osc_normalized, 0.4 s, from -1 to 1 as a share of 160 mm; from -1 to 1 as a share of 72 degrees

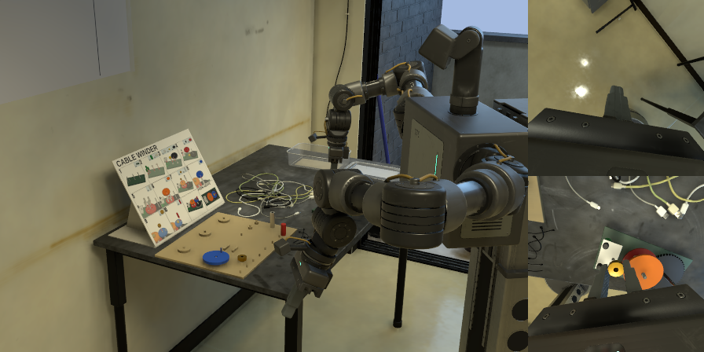R 202 -666 132, 6 0 -100, -21 -98 -1, 25. L 507 291 203, 42 0 -91, 0 -100 0, 0. Base. Camera 699 1454 925, -11 -93 -34, -99 12 0

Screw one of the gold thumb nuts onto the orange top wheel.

[-0.309, -0.206, -0.047, 0.007, 0.037, 0.000, 0.99, 0.000, 0.000, 0.000, 0.000, 0.000, 0.000, 1.00, 0.000, 0.000, 0.000]
